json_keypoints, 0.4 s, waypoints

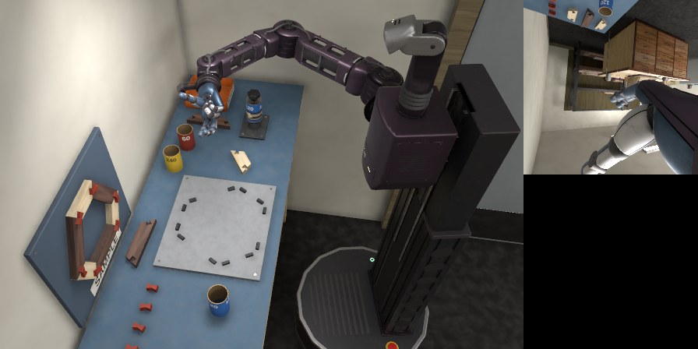R 555 -24 418, 38 77 52, -46 64 -61, 81, tips 13 -11 103, 20 89 104, 5 90 105, -8 33 56, -18 32 51. Base. Camera 432 794 1165, -3 -64 -77, -100 5 0
{"arm": {"points": [509.6, -116.1, 355.6, 578.1, -56.2, 448.6, 531.5, 8.2, 387.0], "thumb": [12.7, -10.6, 103.2], "index": [19.9, 88.9, 104.3], "middle": [5.3, 89.6, 105.3], "ring": [-8.4, 33.5, 55.9], "little": [-17.7, 32.5, 50.6]}, "base": [0.0, 0.0, 0.000]}

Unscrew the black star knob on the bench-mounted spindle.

{"arm": {"points": [458.1, -215.5, 307.6, 587.7, -206.7, 314.5, 541.7, -119.5, 334.3], "thumb": [12.5, -10.3, 103.3], "middle": [4.8, 89.6, 105.3], "ring": [-8.5, 34.2, 55.4], "little": [-17.4, 32.5, 50.5]}, "base": [0.1, -0.2, 0.000]}
